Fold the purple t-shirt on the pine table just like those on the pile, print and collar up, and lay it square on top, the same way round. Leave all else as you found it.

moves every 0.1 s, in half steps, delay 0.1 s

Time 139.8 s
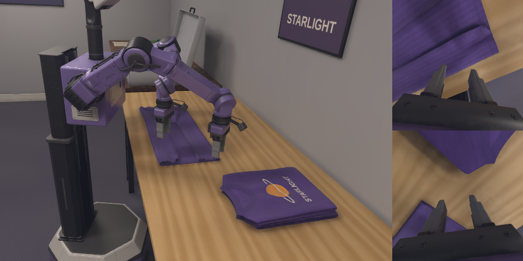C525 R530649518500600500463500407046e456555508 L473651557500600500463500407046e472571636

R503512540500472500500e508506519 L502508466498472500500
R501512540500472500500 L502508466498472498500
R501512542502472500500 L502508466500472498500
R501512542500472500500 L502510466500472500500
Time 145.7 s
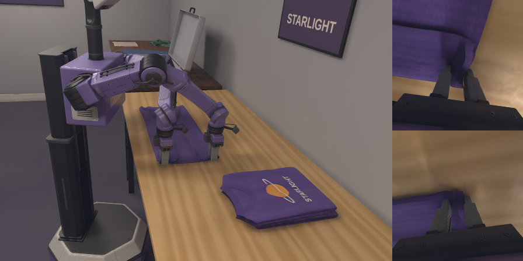C525 R528673552499600506526506404025e467570519 L476673537499600506527506404026e468589612

R498506504500500502497 L498506504500500500497
R498508504 L499504506
R498508504500500502497 L500504504500500500497
R499506506500500500500 L501506506
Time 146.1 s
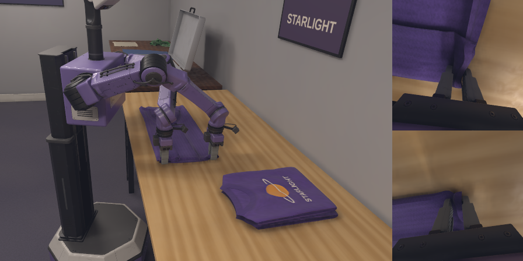C525 R528673553499600506526506404020e467570519 L476673538499600506527506404020e468589613

R498506504500500500497 L501506506500500502497
R499506506 L499506506
R500508504500500500497 L499506506500500500497
R499506506 L499504506500500500500
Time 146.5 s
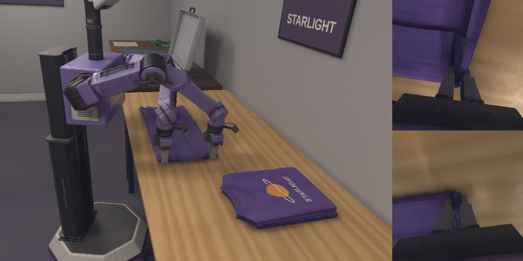C525 R528673553499600506526506404017e467570520 L476673539499600506527506404018e469588613

R498506504500500500497 L499504506500500500497
R498506504 L501506506
R500508504498500502497 L500506504500500500497
hold
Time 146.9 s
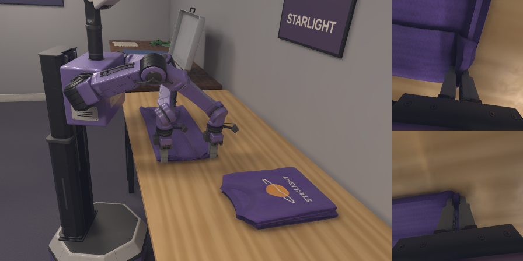C525 R528673554499600506526506404012e467570520 L475673539499600506527506404013e469588614

R500508502
R500508502500500500500
hold
hold
hold
